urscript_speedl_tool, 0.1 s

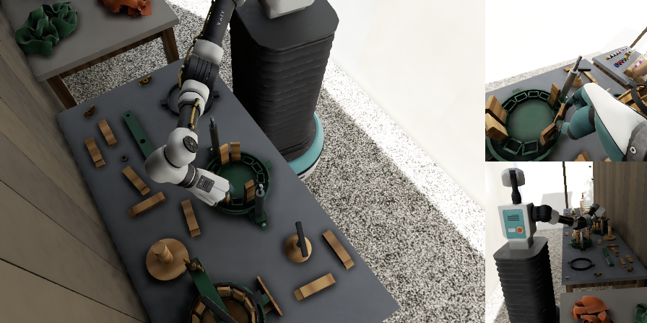R -66 958 447, 16 94 30, 88 0 -47, 13, tips 16 27 124, 16 65 125, 7 44 63, -10 42 56, -22 42 51. Base. Camera 1104, -1 87 48, 100 1 0

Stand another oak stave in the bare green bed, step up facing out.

speedl(in_tool([-0.016, 0.000, 0.040, 0.00, 0.00, 0.00]), a=5)
rq_move(255)
set_thumb([0.000, 0.000, 0.000])
set_index([0.000, 0.000, 0.000])
set_middle([0.000, 0.000, 0.000])
set_ring([0.000, 0.000, 0.000])
set_little([0.000, 0.000, 0.000])
set_base([0.000, 0.000, 0.00])
